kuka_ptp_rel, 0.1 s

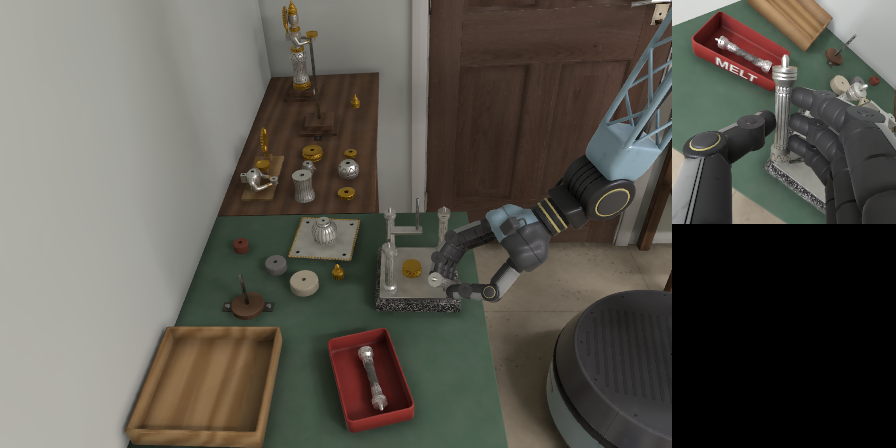R joints -66 38 -19 129 24 -38 68, 580 473 118, 75 36 -56, 61 -69 38, 11, tips 0 -20 175, 30 15 178, 0 15 178, -30 15 177. Torso joints 509. Camera 511 1175 808, 28 -73 -62, -95 -30 -8

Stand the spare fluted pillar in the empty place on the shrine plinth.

PTP_REL {A1 -1.33, A2 1.80, A3 0.47, A4 0.39, A5 5.17, A6 -5.67, A7 2.49}
GRIP(0.0)
